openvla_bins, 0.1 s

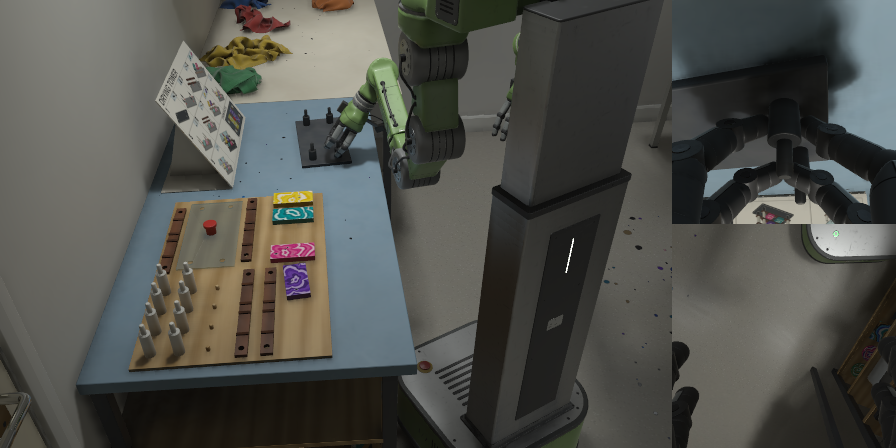R 536 -281 1827, 5 81 58, -88 31 -36, 126, tips 18 -74 147, 18 74 147, -18 74 147, -18 -74 147. L -8 -215 1748, -51 68 53, -10 57 -82, 18, tips 18 17 147, 18 -17 147, -18 -7 144, -18 7 143. Base. Camera 887, -5 -81 -58

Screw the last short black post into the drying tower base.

128 128 128 128 128 128 255 128 128 128 128 128 128 128 128 128 128 128 128 128 128 128 128 128 128 39 128 128 128 128 128 128 128 127 128 128 128 128 128 128 128
